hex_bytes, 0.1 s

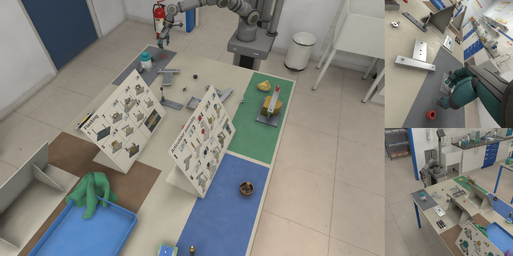R -186 908 1451, 0 100 0, -66 1 -75, 36, tips 12 16 105, 18 64 105, 4 64 106. Base. Camera 1032, -1 77 64, 100 1 0

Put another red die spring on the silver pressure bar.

7B27F08828008008088EE800800800800800800800800800800800800
